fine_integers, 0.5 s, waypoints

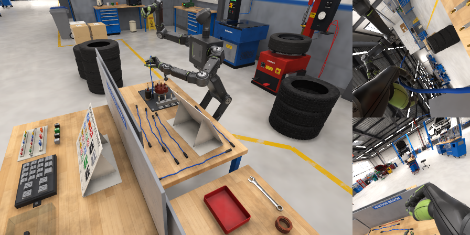R 461 -231 1459, 34 84 -42, 93 -35 6, 0, tips 15 42 124, 23 51 125, 7 51 125, -10 40 60, -21 40 54. L 549 -54 1133, 83 -56 -3, 55 82 -15, 26, tips 14 -26 124, 23 -67 126, 6 -67 125, -10 -41 66, -21 -40 59. Base. Camera 1011 1430 1708, -36 -72 -59, -90 44 0
46088,-23126,145923,-18246,-13113,-12209,0,1510,4224,12393,2348,5096,12512,653,5057,12487,-981,4040,6010,-2101,4002,5447,54873,-5430,113317,3577,15889,-5802,2572,1443,-2643,12423,2330,-6720,12552,612,-6710,12524,-971,-4055,6627,-2147,-3951,5943,0,0,0

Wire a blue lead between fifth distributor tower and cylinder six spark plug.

46083,-23125,145928,-18246,-13112,-12208,0,1609,4526,12292,2283,4874,12424,553,4859,12486,-977,4092,6080,-2041,3996,5452,54888,-5424,113319,3574,15895,-5806,2643,1447,-2624,12425,2322,-6741,12551,612,-6810,12524,-973,-4054,6636,-2087,-3962,5893,-24,-13,-5
